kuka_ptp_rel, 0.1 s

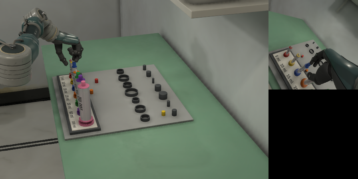R joints 81 47 -87 140 45 -68 62, 407 5 151, 10 8 -99, 79 60 13, 24, tips 15 28 124, 24 66 126, 7 66 125, -10 41 64, -22 40 58. Torso joints 679. Camera 590 -1510 805, 3 89 -46, 100 -4 -2

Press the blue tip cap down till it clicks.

PTP_REL {A1 -0.48, A2 0.14, A3 -0.63, A4 -0.05, A5 -1.01, A6 0.42, A7 0.17}
GRIP(23.8)
SET_little({little_x -0.2, little_y 0.0, little_z 1.5})
